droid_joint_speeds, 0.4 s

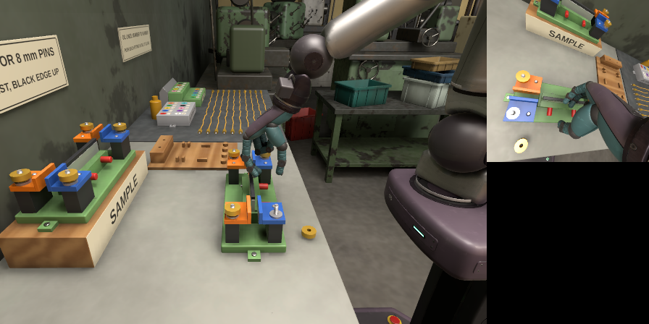R joints -24 4 -31 121 -3 32 20, 435 -31 115, -19 16 -97, 89 -38 -23, 36, tips 15 21 124, 24 73 126, 6 72 126, -10 40 66, -22 39 60. Torso joints 625. Base. Camera 502 531 408, -3 -90 -44, -100 2 1

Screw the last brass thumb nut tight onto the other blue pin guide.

[0.05, -0.18, -0.09, 0.31, 1.38, 0.03, -2.48, 0.62, 0.000, 0.000, 0.000, 0.000, 0.000, 0.000, 0.000, 0.000, 0.000, 0.000, 0.000, 0.000, 0.000, 0.000, 0.000, 0.000, 0.000, 0.000, 0.000]
